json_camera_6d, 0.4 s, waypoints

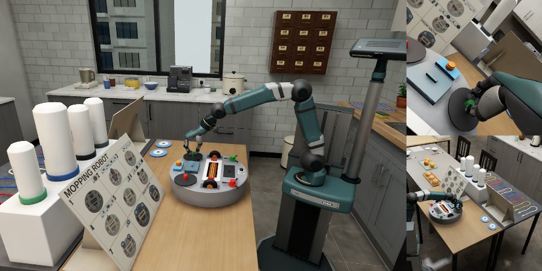R -48 80 1217, -2 93 37, -100 -5 7, 9, tips 15 34 124, 23 59 125, 5 58 125. Base. Camera 1495, 2 -93 -37
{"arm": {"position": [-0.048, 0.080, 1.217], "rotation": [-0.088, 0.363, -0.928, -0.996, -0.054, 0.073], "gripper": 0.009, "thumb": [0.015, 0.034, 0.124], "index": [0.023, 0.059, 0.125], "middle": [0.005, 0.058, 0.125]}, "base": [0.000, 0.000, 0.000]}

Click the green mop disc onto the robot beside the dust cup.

{"arm": {"position": [-0.049, 0.100, 1.226], "rotation": [-0.088, 0.363, -0.928, -0.996, -0.054, 0.073], "gripper": 0.000, "thumb": [0.019, 0.065, 0.110], "index": [0.020, 0.043, 0.118], "middle": [0.005, 0.043, 0.118]}, "base": [0.000, 0.000, 0.000]}
